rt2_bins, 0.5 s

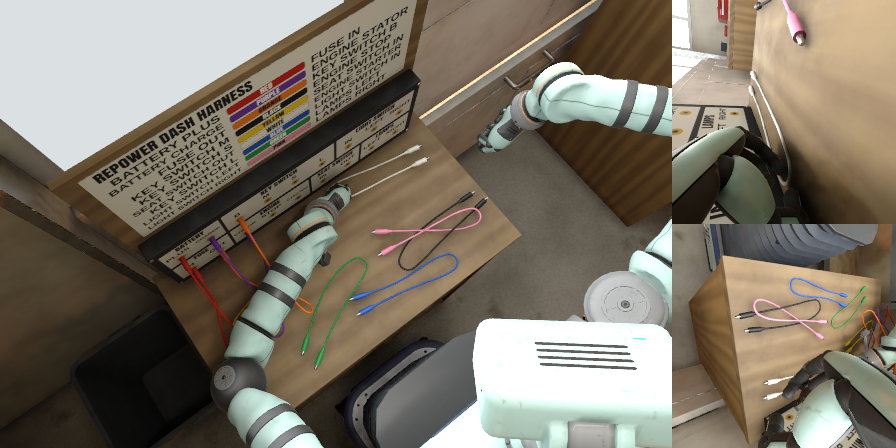R 458 -367 165, 57 -31 -76, -21 84 -50, 10, tips 14 23 90, 14 56 91, 6 36 62. L 584 -66 1, 57 1 -82, -1 100 0, 9, tips 14 -24 90, 14 -55 92, 6 -36 62. Base. Camera 242 160 1075, 25 -18 -95, -60 -80 0

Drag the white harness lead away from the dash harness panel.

0 128 128 128 128 128 128 221 128 128 128 128 128 128 128 128 128 128 128 128 128 128 128 254 128 128 128 129 132 128 128 128 128 128 128 128
